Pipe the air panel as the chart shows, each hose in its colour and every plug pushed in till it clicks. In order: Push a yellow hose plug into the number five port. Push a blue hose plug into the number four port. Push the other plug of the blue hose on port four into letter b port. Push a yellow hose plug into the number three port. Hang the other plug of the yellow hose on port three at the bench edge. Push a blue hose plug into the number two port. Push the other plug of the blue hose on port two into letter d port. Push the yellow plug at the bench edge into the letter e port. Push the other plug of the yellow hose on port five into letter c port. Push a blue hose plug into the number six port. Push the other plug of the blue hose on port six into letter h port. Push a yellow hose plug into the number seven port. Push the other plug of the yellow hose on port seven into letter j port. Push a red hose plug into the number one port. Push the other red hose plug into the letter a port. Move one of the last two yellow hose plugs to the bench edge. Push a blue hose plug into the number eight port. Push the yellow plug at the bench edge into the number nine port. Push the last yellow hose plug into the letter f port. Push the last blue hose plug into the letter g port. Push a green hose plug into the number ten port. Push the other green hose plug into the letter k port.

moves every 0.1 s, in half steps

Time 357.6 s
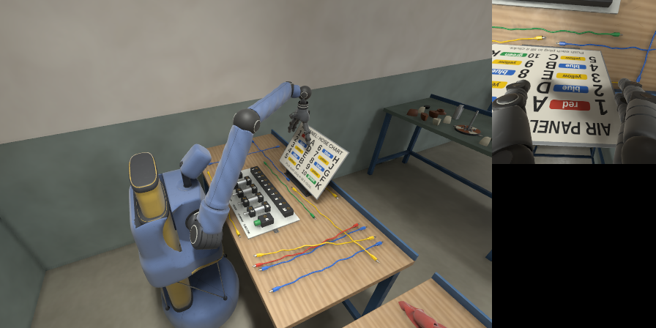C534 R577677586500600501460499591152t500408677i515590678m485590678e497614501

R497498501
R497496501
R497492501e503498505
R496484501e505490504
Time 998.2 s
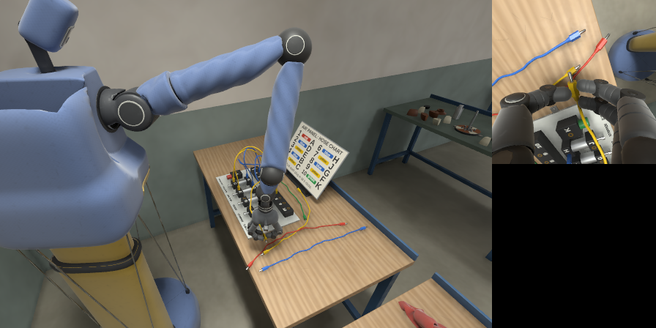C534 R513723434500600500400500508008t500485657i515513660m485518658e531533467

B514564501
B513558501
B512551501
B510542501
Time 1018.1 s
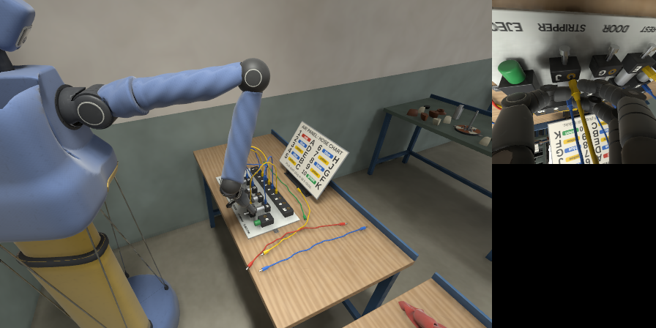C534 R503729493541580545457474586003t500485659i515514660m485507658e503555468

R498498499t500510495i500487493
R498502499t500506497i500489494m500499500
R498506499t500505498i500490495m500502502
R498508499t500506497i500489494m500501501
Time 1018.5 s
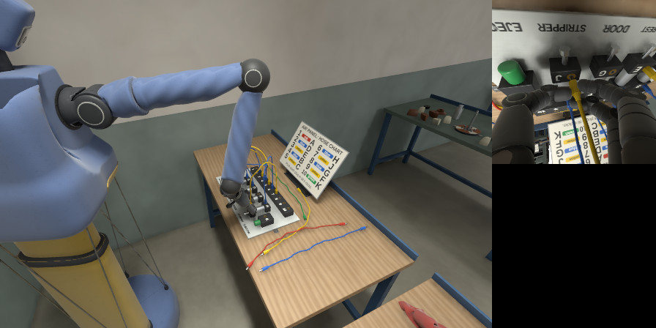C534 R503730493541580545457474586001t500486659i515514660m485504657e503556468

R498510499t500507497i500488494
Rt500508496i500487493m500498499
Rt500509495m500498498
hold
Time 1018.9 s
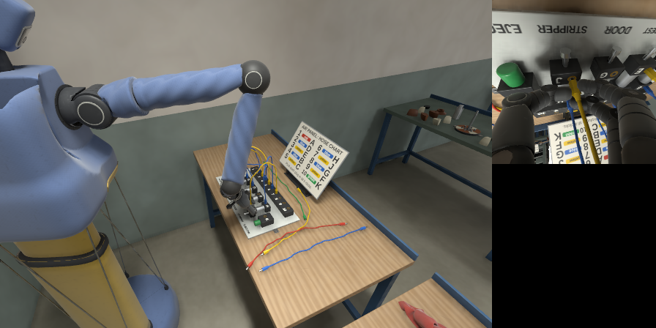C534 R504731493541580545457474586000t500486659i515514660m485503656e503557468

hold
Ri500486492m500499500
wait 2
R496500498t500504498i500493497
R496498498t500501500i500499500m500501500
Rt500498500i500501500m500502500
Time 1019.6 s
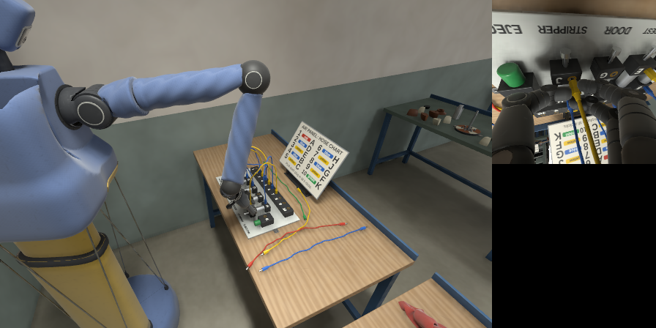C534 R503731493541580545457474586000t500486659i515514660m485503656e503557468

R498496499t500497500i500503500m500504500
R497490501501498507500t500496500i500504500m500505500
R498482504501498513500t500494500i500506500m500510502
R498478504499496517500t500496500i500503500m500511503
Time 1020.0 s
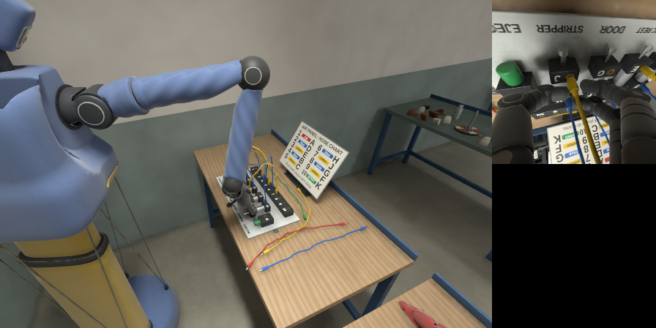C534 R503729493535582545457471586013t500480659i515520661m485511657e502553468

R498478504500496515500t500499500i500500499m500509503
R497484501500496511500
Ri500499500m500503501
hold
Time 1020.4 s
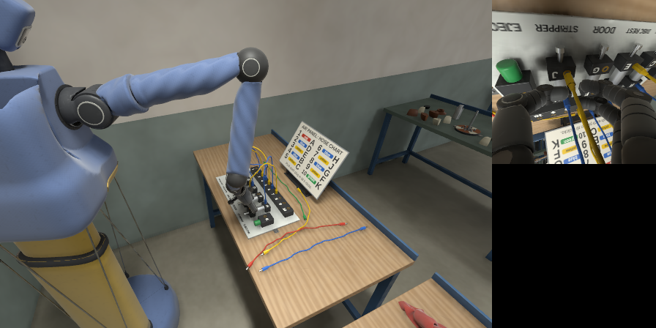C534 R503727494529584546457468585016t500480659i515519660m485517659e501547468

hold
Rt500505500i500496500m500497501
Ri500495500m500496501
Rt500505500i500495500m500495501
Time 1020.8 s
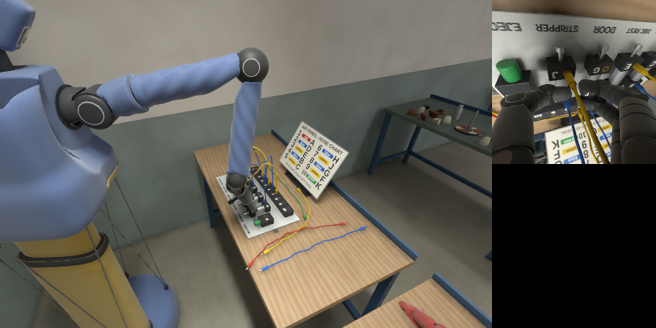C534 R503727493529584546457469585009t500483659i515515660m485515660e501547468

Rt500499500i500495500m500495500
Ri500495500m500494500
Rt500498499i500495499m500494499
Ri500495500
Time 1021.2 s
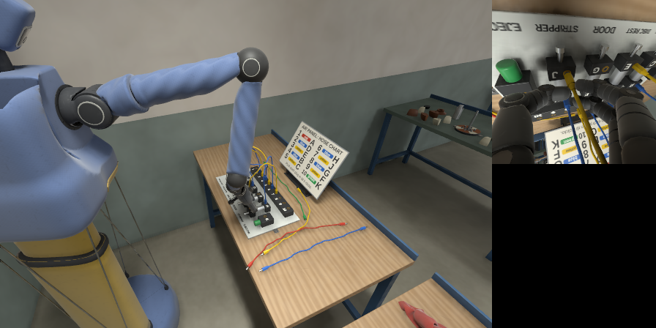C534 R503727494529584546457468585005t500482659i515511660m485509660e501547468

Rt500509495i500495496m500495496
Rt500517490i500490493m500490493
Rt500524485i500483489m500485490
Rt500519488i500484491m500490495
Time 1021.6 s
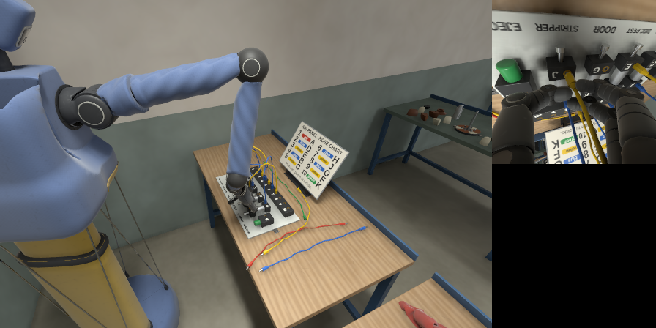C534 R503727494529584546457468585000t500486659i515512660m485499654e501547468

Rt500516490i500484492m500497499
Rt500513492i500486494m500499501
hold
Rt500516490i500484493m500497499
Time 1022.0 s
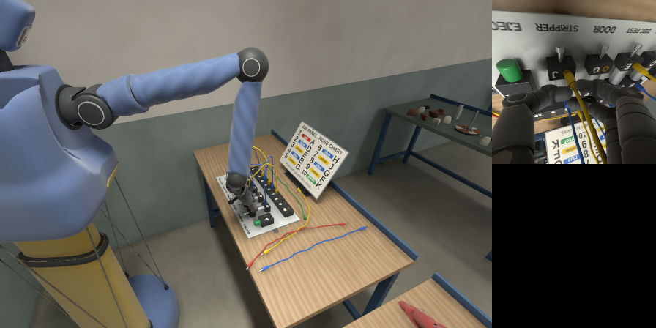C534 R503727493529584546457469585000t500486659i515511661m485499656e501547468

Rt500518488i500482491m500495497
R498500499t500520486i500480490m500493496
R500504496t500522484i500478488m500491495
R500510489t500520485i500480489m500490494
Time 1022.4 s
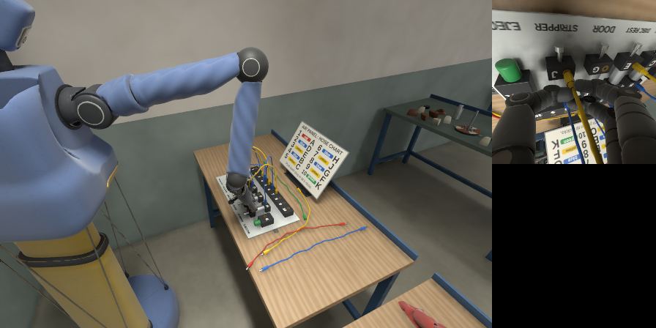C534 R503727494529584546457468585000t500490658i515509659m485499656e501547468

R502516490
R503522493
R502528494
R502534494t500518487
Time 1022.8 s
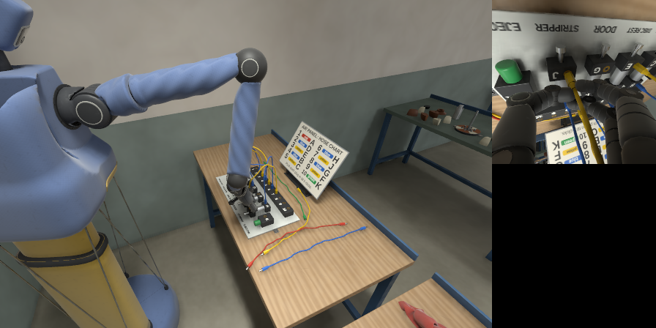C534 R504728493529584546458468585000t500492656i515511658m485499655e501548468

hold
R500530496499500497500
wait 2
R499520493
hold
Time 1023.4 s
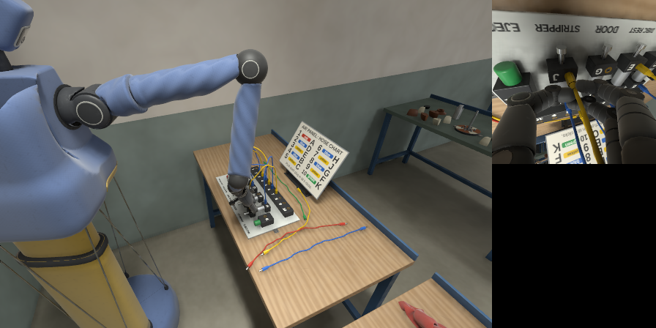C534 R504729494528584546458468585000t500493656i515511658m485499655e502549468

hold
R497508497
R496496498
R496494498
R497492497
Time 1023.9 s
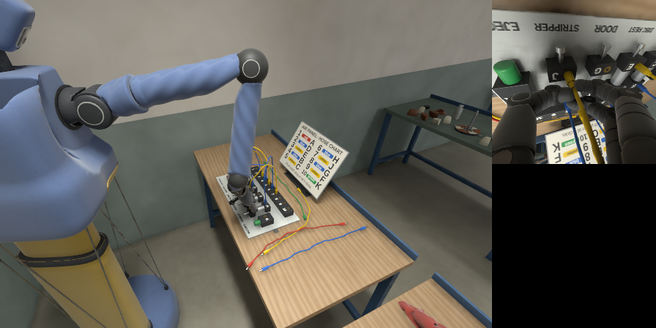C534 R504728494528584546458468585000t500492657i515509659m485499656e501548468

hold
R495496496m500489493
R497502497
R497508497i500480489
